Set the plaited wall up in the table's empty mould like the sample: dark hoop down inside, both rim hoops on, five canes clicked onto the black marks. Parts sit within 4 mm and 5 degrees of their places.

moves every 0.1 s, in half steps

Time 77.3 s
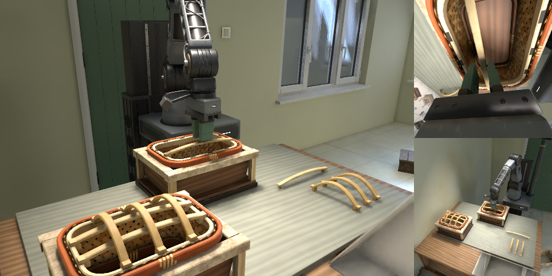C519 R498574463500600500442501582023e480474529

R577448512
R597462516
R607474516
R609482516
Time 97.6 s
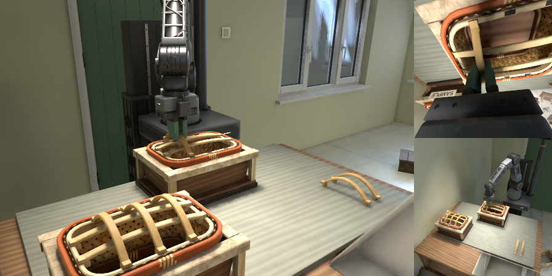C519 R481574458502600497582500557011e475474528

hold
hold
hold
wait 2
R502510500
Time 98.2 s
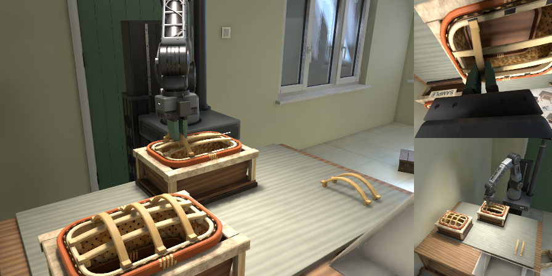C519 R481574458502600496582500557011e475474528

R502518500
R502522500
R500522502
hold
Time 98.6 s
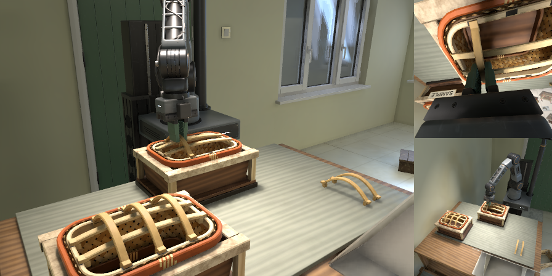C519 R481576458503600495582500557011e475474527

hold
R500510500504500502510
R500502500
R500500500
hold
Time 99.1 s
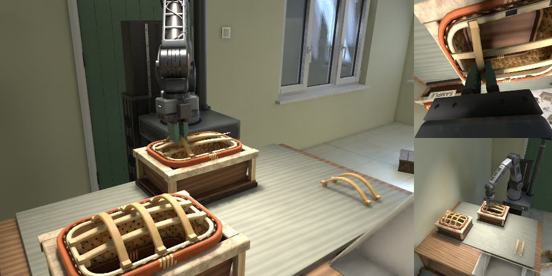C519 R481576458502600496582500557017e475475527

hold
hold
hold
R500480500500500500507
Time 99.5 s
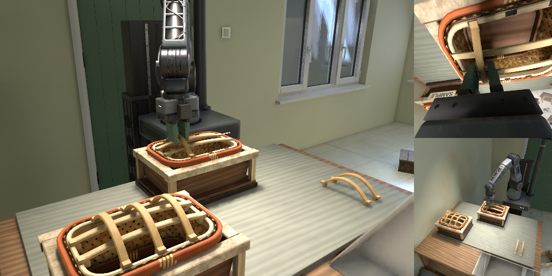C519 R481576458502600497582500557025e475475527

R504460500500500500515
R526446500
R554442498
R585452496
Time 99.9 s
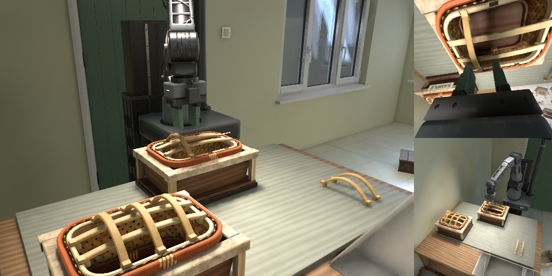C519 R489564458502600496582501557036e476473532

R600468498
R608480498502500500500
R611482497
R613486497
